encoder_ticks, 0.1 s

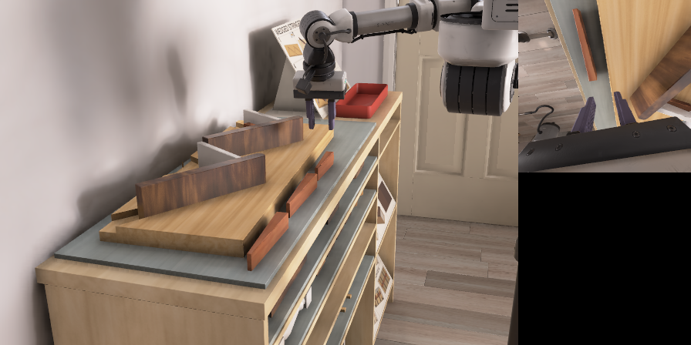R joints 97 103 -87 125 -92 91 -66, 571 -269 103, 3 -25 -97, 100 8 1, 34. Torso joints 612. Base. Camera 227 1092 477, 33 -89 -33, -94 -33 -3
3150,3217,1056,3475,1005,3080,1300,34,612,0,0,2048

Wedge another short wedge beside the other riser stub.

3163,3198,1010,3522,967,3065,1380,34,612,0,0,2048
